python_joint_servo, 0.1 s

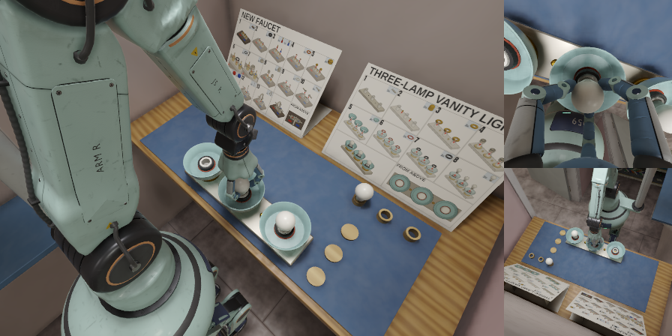R joints -3 8 144 -1 21 105, 271 17 128, 0 0 -100, -19 -98 0, 40, tips 0 -28 146, 25 11 146, -24 16 146. Torso joints 291. Base. Camera 41 -279 743, 39 42 -82, 69 -72 -4
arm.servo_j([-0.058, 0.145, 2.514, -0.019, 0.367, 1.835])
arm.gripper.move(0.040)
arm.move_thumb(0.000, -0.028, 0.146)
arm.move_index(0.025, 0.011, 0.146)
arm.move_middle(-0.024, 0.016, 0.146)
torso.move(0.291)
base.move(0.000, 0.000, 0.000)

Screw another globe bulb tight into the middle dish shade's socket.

arm.servo_j([-0.057, 0.146, 2.512, -0.015, 0.374, 1.849])
arm.gripper.move(0.025)
arm.move_thumb(0.000, -0.014, 0.140)
arm.move_index(0.005, 0.007, 0.138)
arm.move_middle(-0.008, 0.001, 0.137)
